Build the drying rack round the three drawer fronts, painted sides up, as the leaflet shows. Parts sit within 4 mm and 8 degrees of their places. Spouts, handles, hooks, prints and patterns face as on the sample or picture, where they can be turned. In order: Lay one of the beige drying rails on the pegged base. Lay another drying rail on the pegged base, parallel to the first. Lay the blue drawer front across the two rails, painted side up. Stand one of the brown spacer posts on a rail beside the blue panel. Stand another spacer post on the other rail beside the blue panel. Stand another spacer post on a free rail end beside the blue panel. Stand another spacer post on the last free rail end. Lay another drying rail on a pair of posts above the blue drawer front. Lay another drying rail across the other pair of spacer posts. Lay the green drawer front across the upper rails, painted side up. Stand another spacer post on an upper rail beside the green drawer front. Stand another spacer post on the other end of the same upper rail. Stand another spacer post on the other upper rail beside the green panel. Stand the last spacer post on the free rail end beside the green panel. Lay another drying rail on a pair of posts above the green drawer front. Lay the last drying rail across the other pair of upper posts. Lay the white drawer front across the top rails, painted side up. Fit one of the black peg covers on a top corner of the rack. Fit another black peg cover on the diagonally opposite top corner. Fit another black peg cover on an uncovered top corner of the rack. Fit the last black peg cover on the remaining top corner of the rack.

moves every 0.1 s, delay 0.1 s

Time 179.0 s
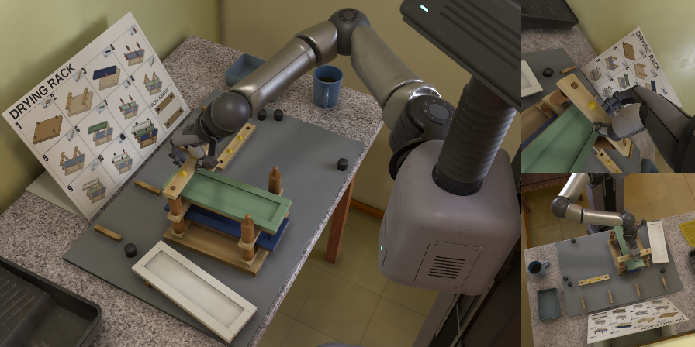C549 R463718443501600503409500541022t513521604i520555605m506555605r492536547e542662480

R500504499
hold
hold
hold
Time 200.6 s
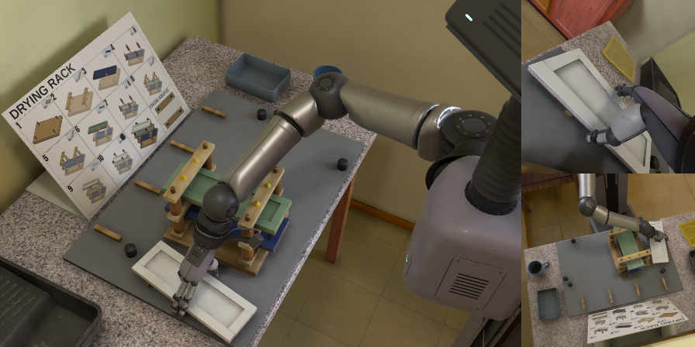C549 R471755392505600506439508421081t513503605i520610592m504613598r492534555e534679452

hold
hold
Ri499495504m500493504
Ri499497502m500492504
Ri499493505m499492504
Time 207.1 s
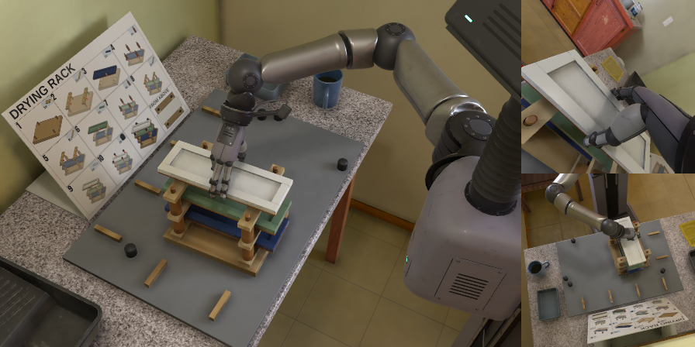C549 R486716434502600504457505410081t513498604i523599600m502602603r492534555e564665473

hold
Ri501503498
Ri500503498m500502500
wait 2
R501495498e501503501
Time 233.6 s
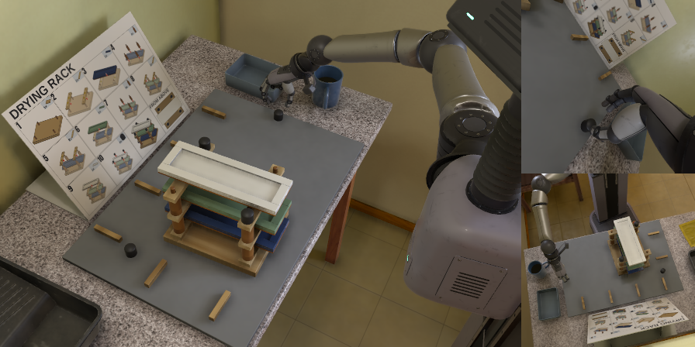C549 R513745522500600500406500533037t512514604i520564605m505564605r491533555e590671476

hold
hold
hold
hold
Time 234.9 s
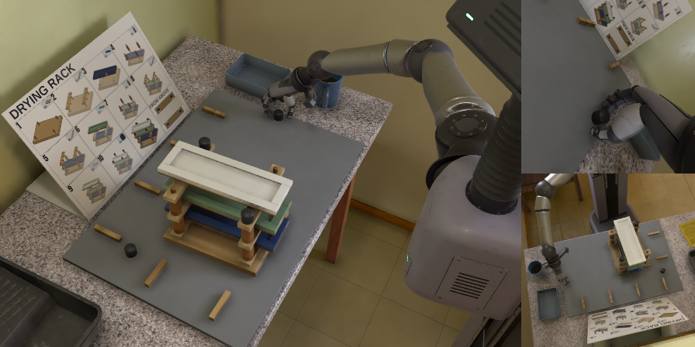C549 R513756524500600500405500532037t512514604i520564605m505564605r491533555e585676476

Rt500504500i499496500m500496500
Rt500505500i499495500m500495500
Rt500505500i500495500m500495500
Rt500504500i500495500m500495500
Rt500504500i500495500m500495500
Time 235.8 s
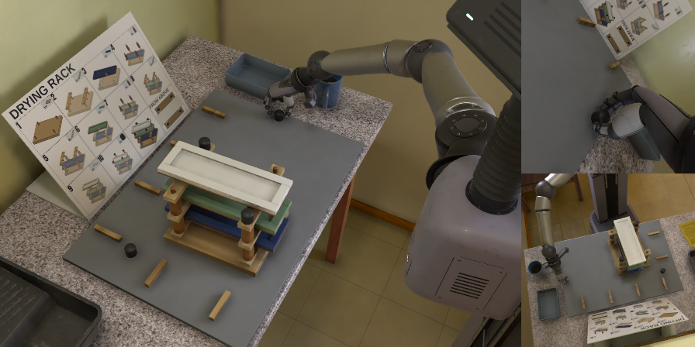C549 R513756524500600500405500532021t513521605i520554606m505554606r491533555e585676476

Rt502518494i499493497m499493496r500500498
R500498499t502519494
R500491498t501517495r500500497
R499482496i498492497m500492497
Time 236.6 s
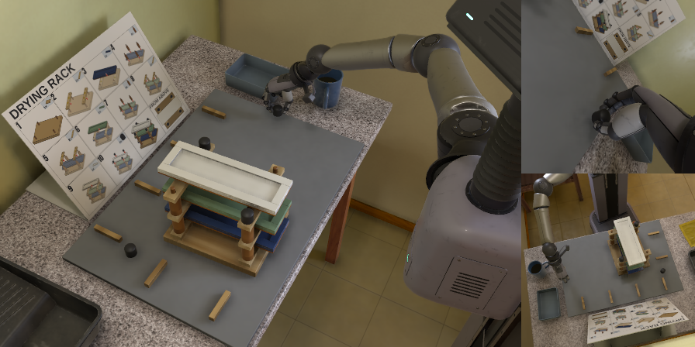C549 R511749521500600500405500532017t513524604i520553605m505554605r491534551e588673476

R472461449500498501500t501519494i499490497m500490496r500501498
R470462447500498501500t502521493i498489497m500489496r500501498
R470462447500497500500t502522492i498488496m500488495r500501498
R470462447500497500500
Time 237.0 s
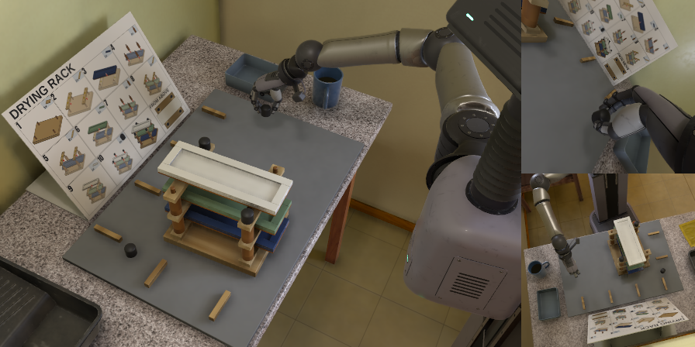C549 R503736506499600500405499530017t512524604i520553605m505553605r491535548e592669476

R470462447500497500500m500489495r500501499
R470462446
R470463446500498500500
R469463446500497501500e476496501
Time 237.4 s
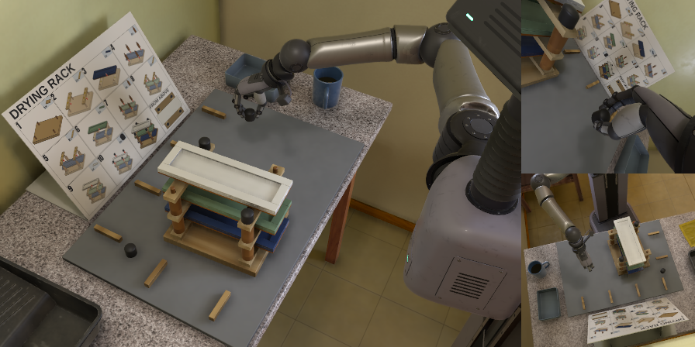C549 R493725489500600500404499527016t512524604i520553605m505553605r491536547e589667476

R470463447e474496500
R470463447500497500500e470494498
R473466451e469491497
R475470454500498500500e470491496
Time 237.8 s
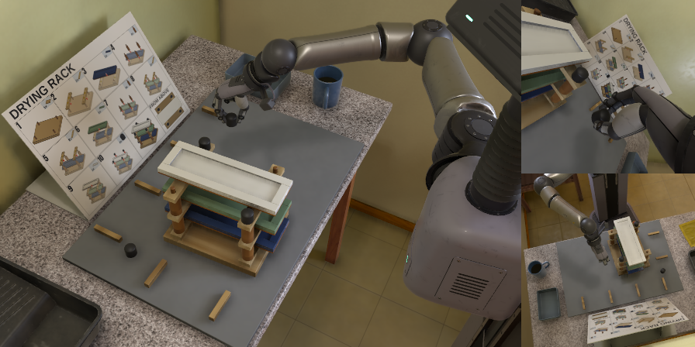C549 R483713472499600500403499524016t512524604i521553605m505553605r491536547e581665476

R478477460500498501500e471494495
R480485463500498501500e472495494
R477492459500498501500
R472497451500497500500
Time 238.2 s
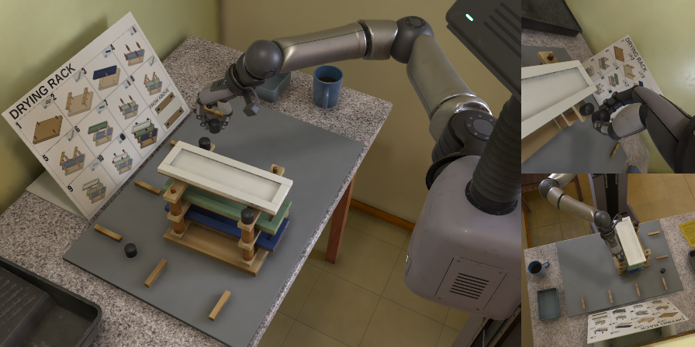C549 R475705459499600500402499522016t512524604i521553605m505553605r491536547e571663475

R468500443500497500500
R466501440500497500500e451498480
R468502443500498501500
R472502450500498501500
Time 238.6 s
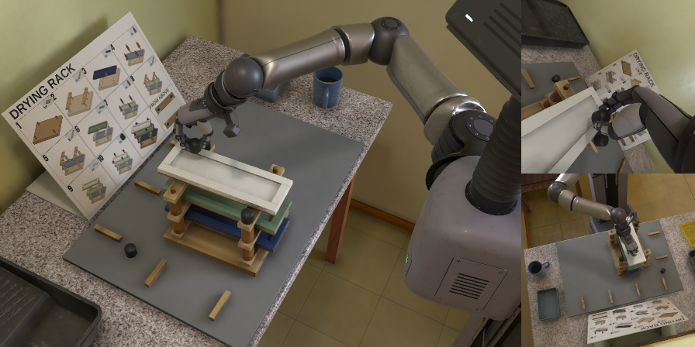C549 R465704443499600500402499519016t512524604i521553605m505553605r491536547e557661470

R479505461500498501500
R485508472
R492514483
R496516491
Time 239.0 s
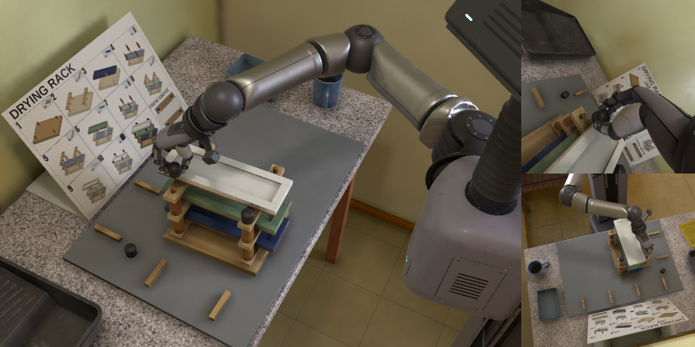C549 R457706429498600500401498517016t512524604i521553605m505553605r491536547e546661464

R499513496
hold
hold
R501500498
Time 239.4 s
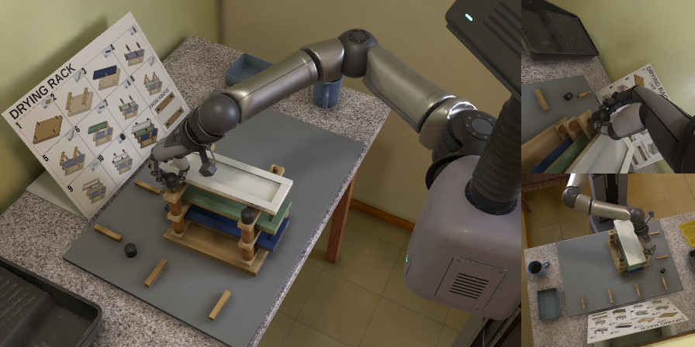C549 R456710427498600500401498517016t512524604i521553605m505553605r491536547e544662463

hold
hold
R500501499501500501500
R500504499502500502500
R501506499
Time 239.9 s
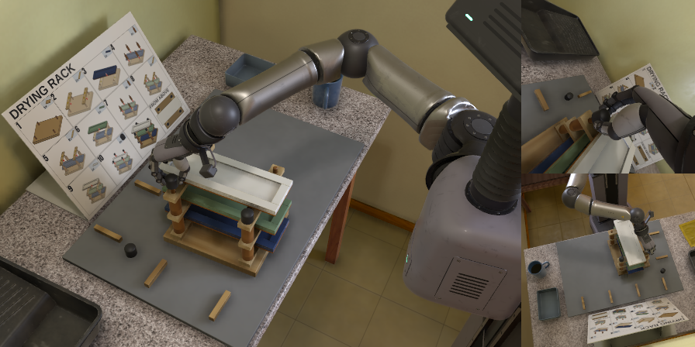C549 R456711427497600501401497517016t512524604i521553605m505553605r491536547e544662463

R501508499
R501509499
R500510499
R500510498
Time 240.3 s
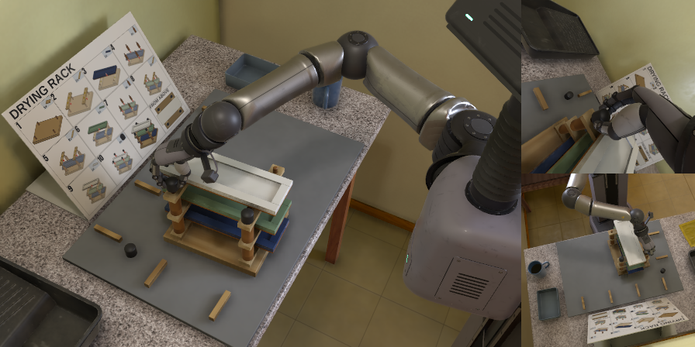C549 R456714427496600502402496517016t512524604i521553605m505553605r491536547e545663463

R500509498e499508500
R501509498
R500507499
R501506499
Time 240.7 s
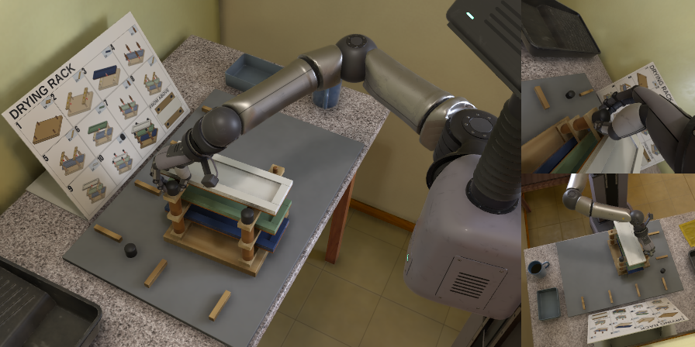C549 R456716427496600502402496517016t512524604i521552605m505553605r491536547e544665463

hold
hold
R500503499t504522492i497487495
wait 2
Rt502512497i499494498m500494498
R500502499t500501500i501500500m500499500
Rt500499500i500501500m500501500
R500501499t500498500i500503500m500502500
Rt500497500i500504500m500504500
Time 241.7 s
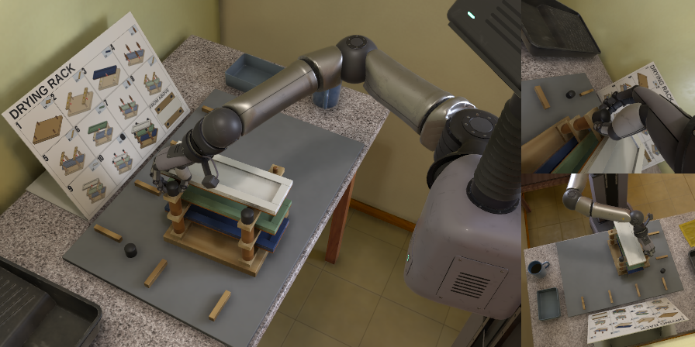C549 R456717427496600502402496517019t512522604i521554605m505555605r491536547e544666463

R500499499t500493500i500509500m500508500r500499502
R501491499t501493500r500499504
R500483498t501496500r500499504
R500472498i499501500r500499505
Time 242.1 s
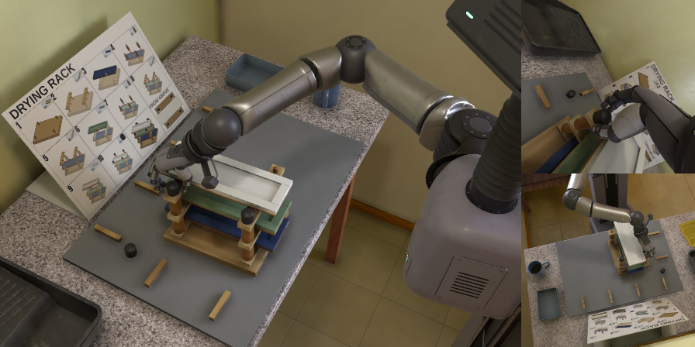C549 R456717427496600502402496517033t512517604i521562605m505562605r491535549e544665463

R498466497501499500500r500499504
R493470495502498499500r500499504
R486481492503497498500
R474496487506495498500
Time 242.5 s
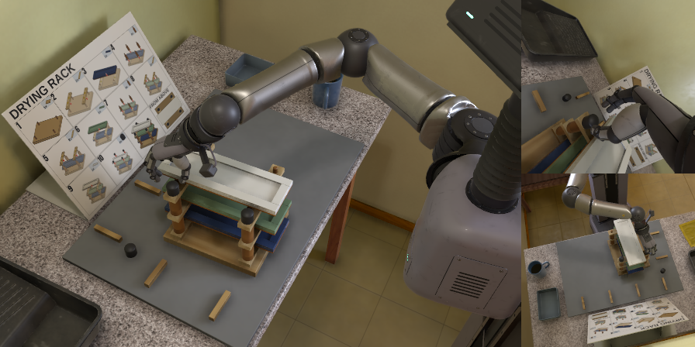C549 R455708427496600503401496516035t512515604i520563605m505563605r491534554e544661463

R465509484508493498500e469504472
R464524482509493498500e468512469
R467538484508493498500
R472549486507494498500
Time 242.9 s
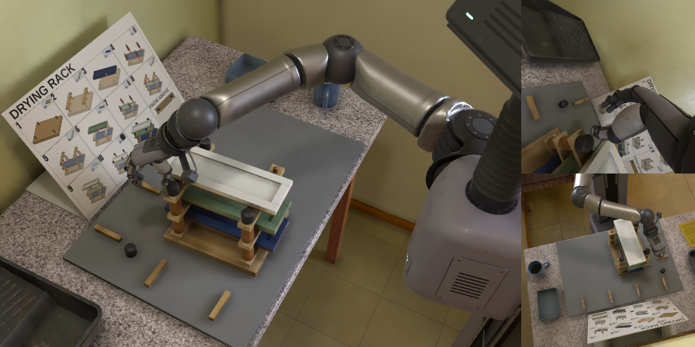C549 R446709423499600510400498509035t512515604i520563605m505563605r491533556e535661455

R475556488506495499500
R476560488506495500500e478530467
R477562488506495500500e480534464
R480561489505495500500e484535464
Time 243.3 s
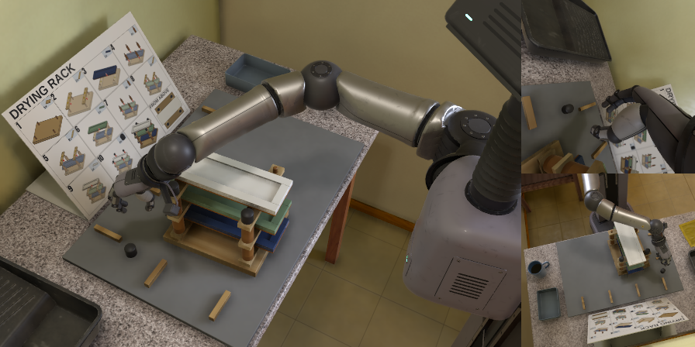C549 R437726419500599517400500503035t513515604i520563605m505563605r491533556e527669445

R483557491504496500500e488534464
R489546494
R495533496
R499519498
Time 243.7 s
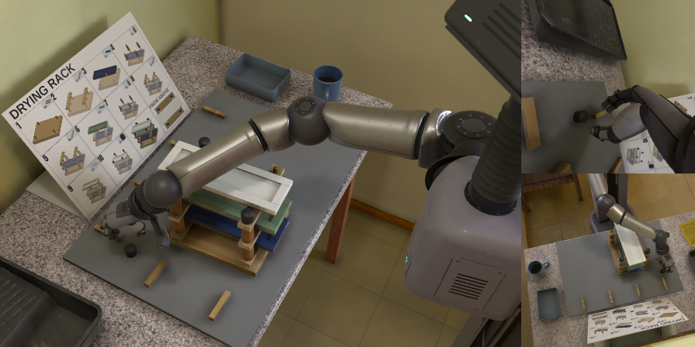C549 R431745416500598521400500498035t513515604i520563605m505563605r491533556e522680434

R501508499501500500500
R501502500
hold
hold
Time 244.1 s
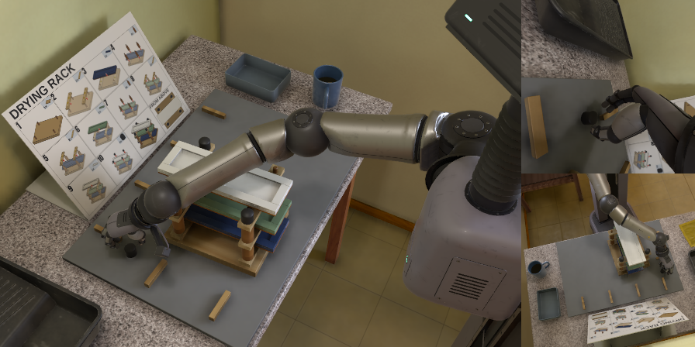C549 R430750416500598522400500498035t513515604i520563605m505563605r491533556e521682431

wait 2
R500506499
R500512499
R501518499
R501519499
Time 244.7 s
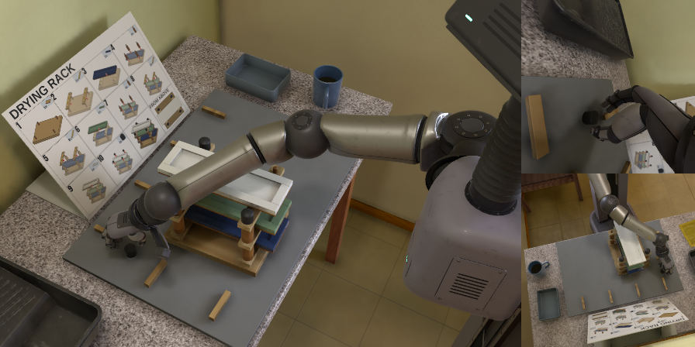C549 R430751416500598522400500498035t513515604i520563605m505563605r491533556e521683430

R501514499
hold
hold
hold
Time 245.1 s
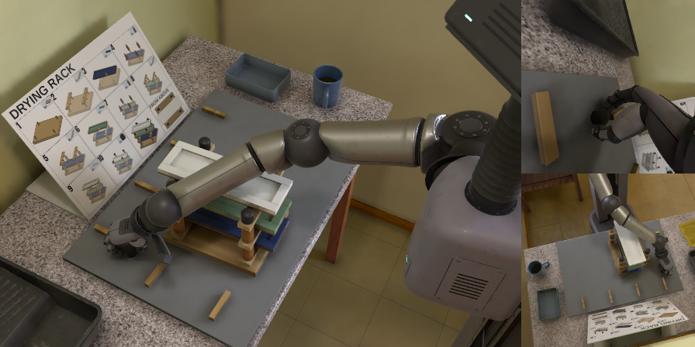C549 R430756416500598522400500498035t513515604i520563605m505563605r491533556e521686427

hold
Rt500504500i500496500m500496500
Rt500505500i500495500m500495500
Ri500495500m500495500
Rt500504500i500495500m500495500
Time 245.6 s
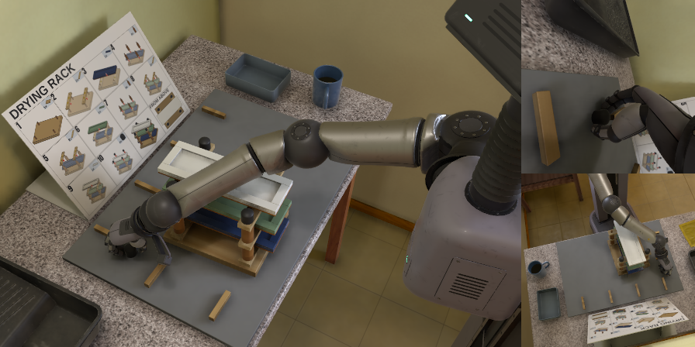C549 R430757416500598522400500498029t513518604i520560605m505560605r491533556e521686427

Rt500503500i500495500m500495500
Rt500503500i500495500m500495500
Rt500499500i500495500m500497500
Rt500501500i500499500m500499500
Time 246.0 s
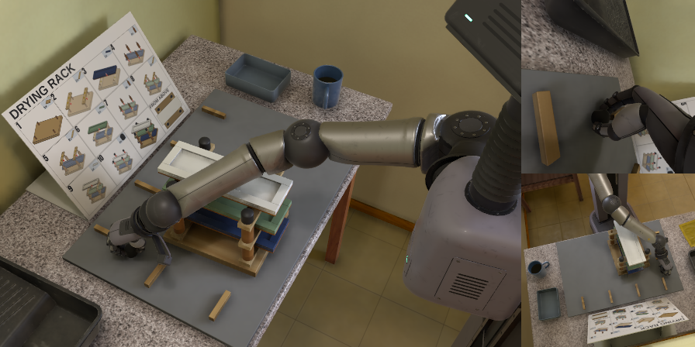C549 R430757416500598522400500498021t513521604i520554605m505555606r491533556e521686427

Rt501511498i500497499m500496498r500501499
Rt502521494i499493497m500492496r500500497
R501498500t502525491i498489496m500490495
R501491500t502523492r500500498
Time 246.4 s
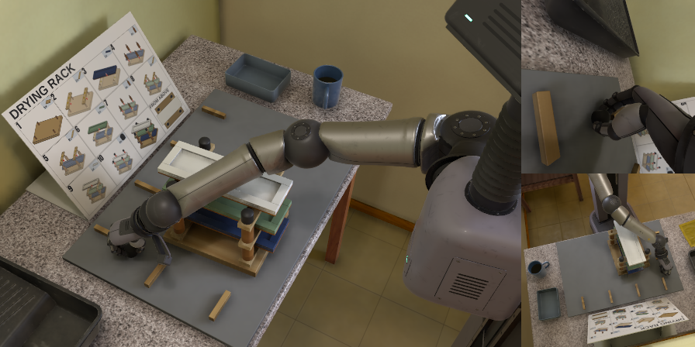C549 R430757416500598522400500498018t513522604i520553605m505553605r491534554e521686427

R502481500t502520494r500500498
R506465501500501500500t501515495i499491497m500491497r500500498
R511450503500503501500r500500498e506472532
R517439504500504500500r500500498e509467536
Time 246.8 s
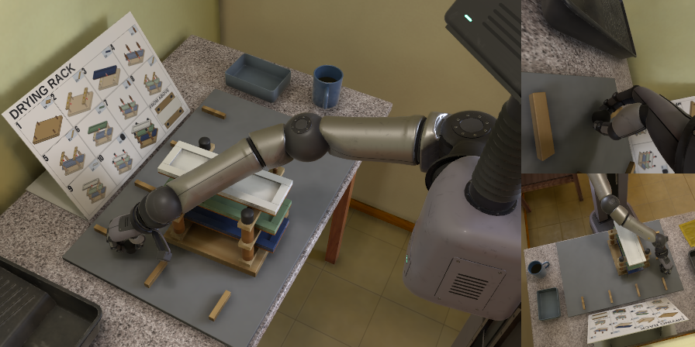C549 R431752416500598522400500498017t513523604i520552605m505553605r491534551e521683430

R521434506500505500500t502517495i499492498r500501498e512465536
R524432506500506500500t502519494i498491497m499491496r500501498e514462533
R525433507501507500500t503521493i498490497m499489496r500501498e516464530
R526434507501507500500t503524492i498489496m499488495e516465525
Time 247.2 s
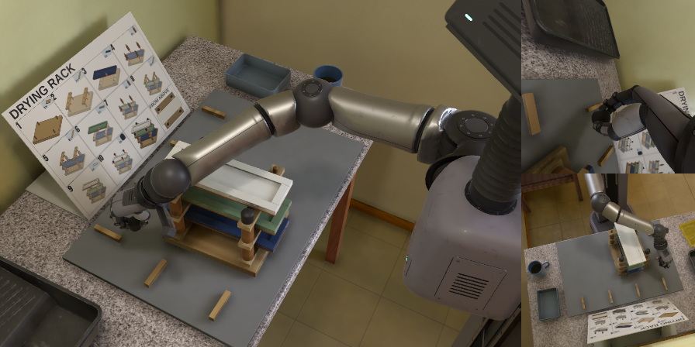C549 R436732418500598522400500503017t512523604i520552605m506553605r491534549e525672442

R527437507501507500500r500501499e518468523
R529446507501507500500r500501499
R532456508501508500500r500501499
R540470511501511500500
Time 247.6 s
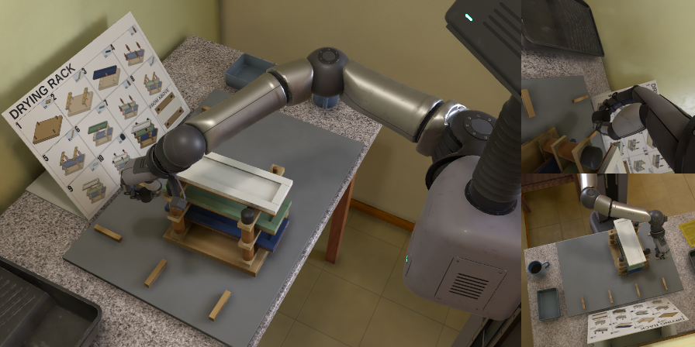C549 R445712421502597523401499511017t513523604i520552605m505553605r491536547e530661450

R549481514501513499500
R558491517501515499500e531493528
R563496519502517499500e534497529
R566500520502518500500e536500528
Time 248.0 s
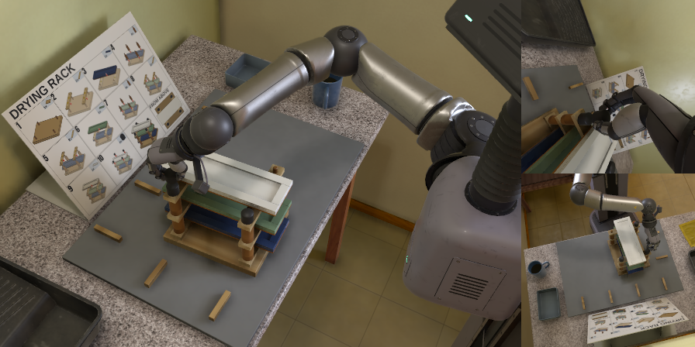C549 R459704425505597524403499524017t513523604i520552605m505553605r491536547e539655458

R567501521502518500500e538499526
R568502521502518499500e539500524
R568502520502518499500e538503521
R566502520502518499500
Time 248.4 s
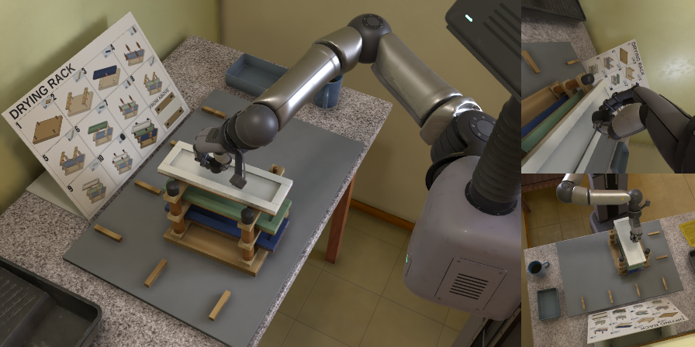C549 R481704432509597524409498542017t513523604i520552605m505553605r491536547e551655466

R562503519502517499500
R553506516502515499500
R541510511501512499500
R525514506
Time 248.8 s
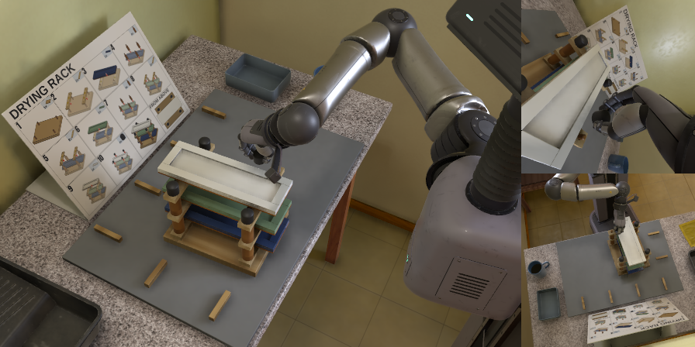C549 R501705438514596524419497558017t513523604i520552605m505553605r491536547e563657472

R513517503t503520493i498490497m499490496
R505514501t502516495i498492497m500492497
R502508500500501499500m500492497
R500503499i499492497
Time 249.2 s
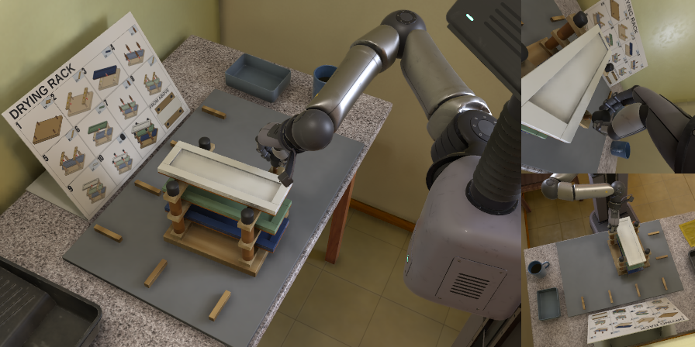C549 R508710440516596523423497563017t513523604i520552605m505553605r491536547e567659474

hold
hold
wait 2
R500500499499500501500
R499501500498500503500
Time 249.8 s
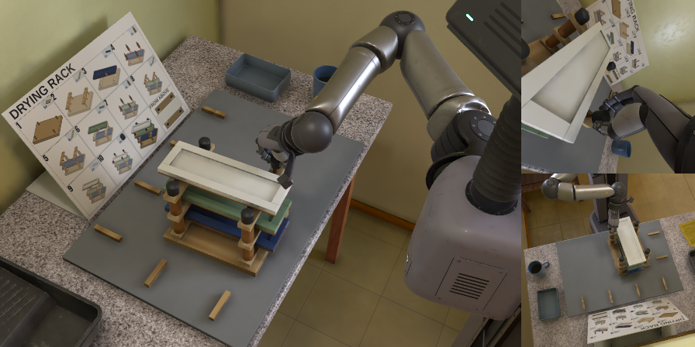C549 R508711440516596523423498564017t513523604i520552605m505553605r491536547e566659474

R499501500497500504500
R500502500497500505500
R500504500
R500506499498499502500
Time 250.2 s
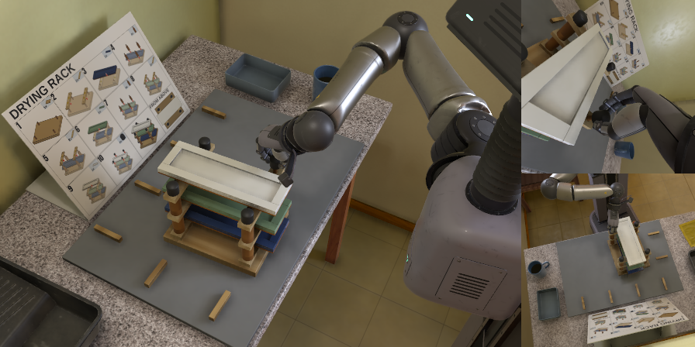C549 R507712441513597520423497564017t513523604i520552605m505553605r491536547e569660474

R500509499
R500510499
R500510499500500500500
R500510499
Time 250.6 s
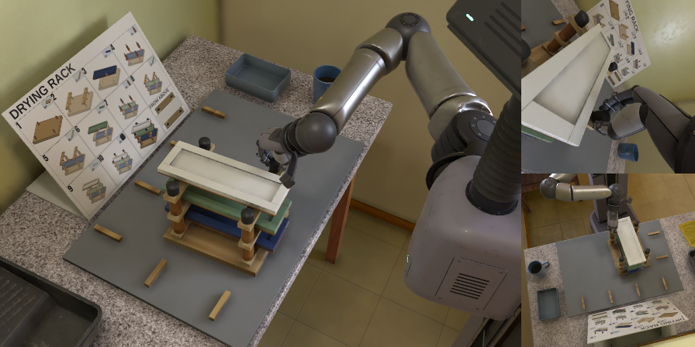C549 R507714440511598519423497563017t513523604i520552605m505553605r491536547e570661475

R500509499
R500507499
R500505499
Rt503519494i498491497m499490496
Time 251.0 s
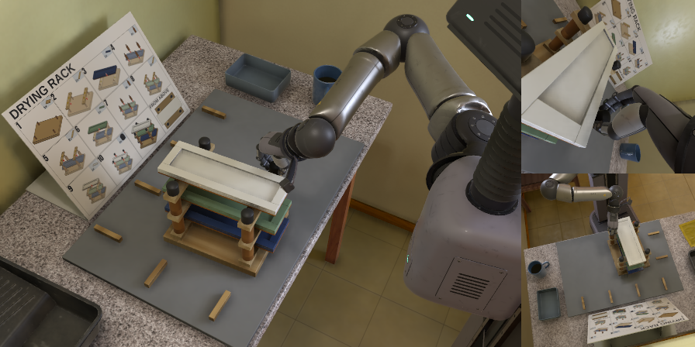C549 R507717440511598519423496564017t513523604i520552605m505553605r491536547e569661474

Rt503521493i498490497m499489495
Rt504523492i498489497m500488495
Ri498489496
hold
R500503500t502512497i499494498m499494498
R500502500t499500500i501500500m499500500
R500501500t500499500i500502500m499501500
Rt500498500i500503500m500503500
R500500499t500497500i500504500m500504500
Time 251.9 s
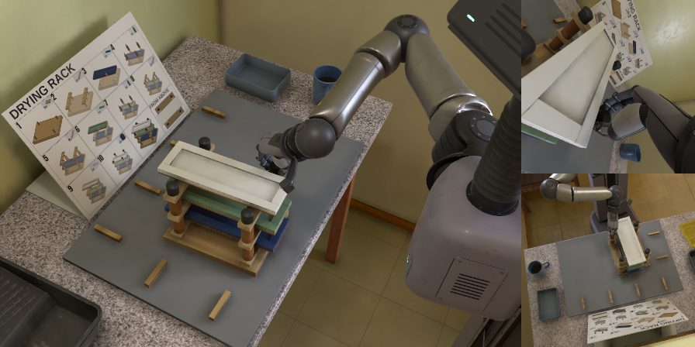C549 R507717440511598519423496564020t512522604i520553605m505554605r491536547e569662474

R500499499t500493500i500509500m500509500r500499502
R500495499t500491500i500509500r500498505
R500489498t500496500r500498505e501500500
R500478499m501502500r500499505
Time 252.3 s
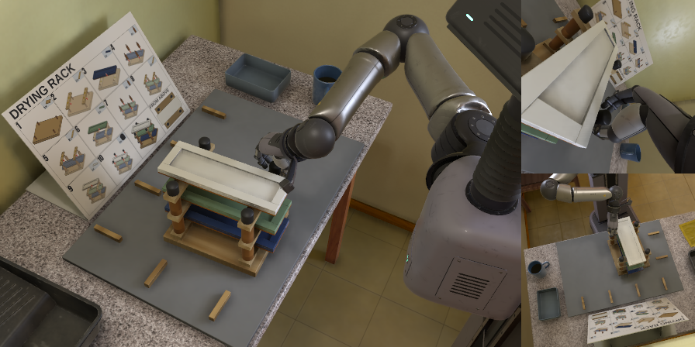C549 R507717441511598519423497564034t512515604i520561605m505562605r491535549e569661474

R500467499r500500504
R500463499
R500467498
R501477498
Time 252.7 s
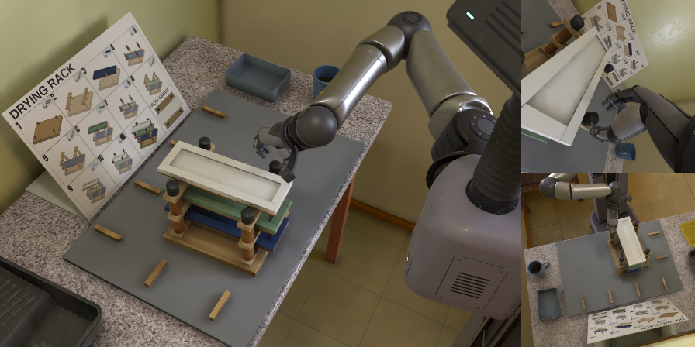C549 R507708441511598519423496564037t512514604i520564605m506564605r491534554e570659475

Rr500500501
hold
hold
hold
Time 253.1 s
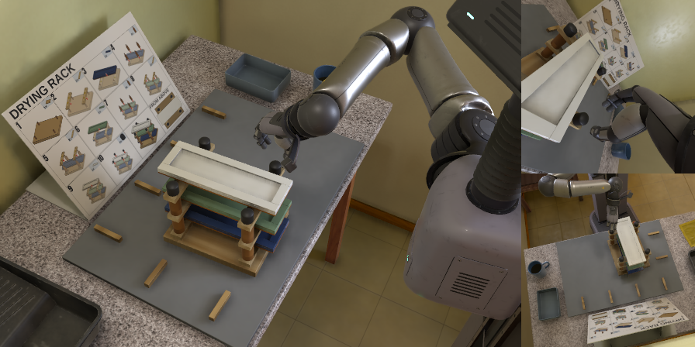C549 R507703440511598519423497564037t512514604i520564605m506564605r491534555e571657474

hold
hold
R499500499
R499500500
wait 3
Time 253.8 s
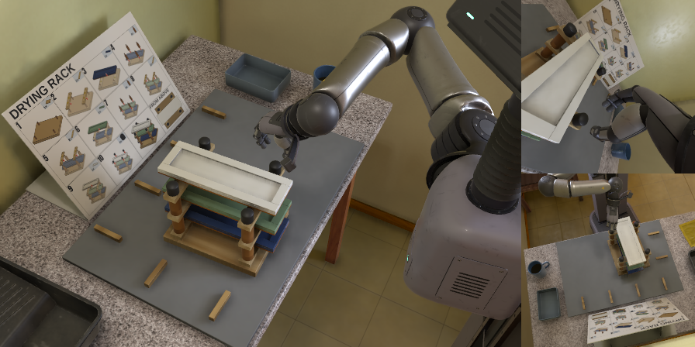C549 R507703441511598519423497564037t512514604i520564605m506564605r491534556e571657474

hold
hold
hold
hold
